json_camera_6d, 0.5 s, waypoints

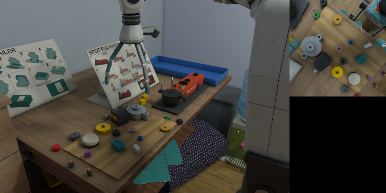R -42 -56 865, 1 90 44, -48 39 -79, 175, tips 0 -96 200, 83 48 200, -83 48 200. Base. Camera 1297, 0 -90 -44
{"arm": {"position": [-0.042, -0.056, 0.865], "rotation": [0.879, 0.202, -0.431, -0.476, 0.390, -0.788], "gripper": 0.175, "thumb": [0.000, -0.096, 0.200], "index": [0.083, 0.048, 0.200], "middle": [-0.083, 0.048, 0.200]}, "base": [0.000, 0.000, 0.000]}

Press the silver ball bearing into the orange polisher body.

{"arm": {"position": [-0.047, -0.010, 0.882], "rotation": [0.896, 0.197, -0.398, -0.444, 0.390, -0.806], "gripper": 0.175, "thumb": [0.000, -0.096, 0.200], "index": [0.083, 0.048, 0.200], "middle": [-0.083, 0.048, 0.200]}, "base": [0.000, 0.001, 0.000]}
